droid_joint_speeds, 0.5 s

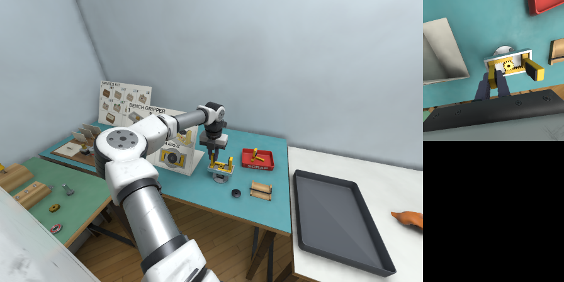R joints -73 108 103 86 70 80 -19, 726 294 970, -3 -1 -100, 18 -98 0, 15. Torso joints 672. Base. Camera 246 41 1478, 70 38 -61, 48 -88 0

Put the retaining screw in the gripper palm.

[0.00, 0.01, -0.01, 0.00, -0.01, 0.01, 0.00, 0.70, 0.000, 0.000, 0.000, 0.000]
